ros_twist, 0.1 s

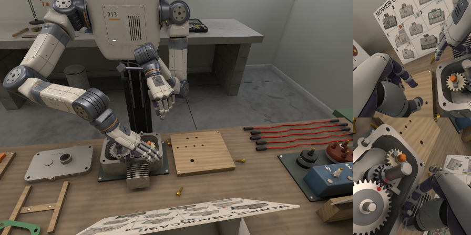R 573 -20 94, 19 -18 -97, 5 98 -17, 57, tips 14 30 125, 21 50 123, 4 153 102, -17 145 97, -38 123 85. L 454 103 177, 18 6 -98, -93 -32 -19, 9, tips 15 -30 124, 15 -64 125, 6 -44 74, -10 -40 66, -21 -39 59. Base. Camera 991 64 604, -76 14 -63, 16 99 3

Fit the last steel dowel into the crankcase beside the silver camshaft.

right_twist: {linear: {x: 0.000, y: 0.000, z: 0.000}, angular: {x: 0.00, y: 0.00, z: 0.00}}
right_gripper: {position: 0.042}
right_thumb: {thumb_x: 0.000, thumb_y: 0.000, thumb_z: 0.000}
right_index: {index_x: 0.000, index_y: 0.000, index_z: 0.000}
right_middle: {middle_x: 0.000, middle_y: 0.000, middle_z: 0.000}
right_ring: {ring_x: 0.000, ring_y: 0.000, ring_z: 0.000}
right_little: {little_x: 0.000, little_y: 0.000, little_z: 0.000}
left_twist: {linear: {x: 0.000, y: 0.000, z: 0.000}, angular: {x: 0.00, y: 0.00, z: 0.00}}
left_gripper: {position: 0.009}
left_thumb: {thumb_x: 0.000, thumb_y: 0.000, thumb_z: 0.000}
left_index: {index_x: 0.000, index_y: 0.000, index_z: 0.000}
left_middle: {middle_x: 0.000, middle_y: 0.000, middle_z: 0.000}
left_ring: {ring_x: 0.000, ring_y: 0.000, ring_z: 0.000}
left_little: {little_x: 0.000, little_y: 0.000, little_z: 0.000}
cmd_vel: {linear: {x: 0.000, y: 0.000}, angular: {z: 0.00}}
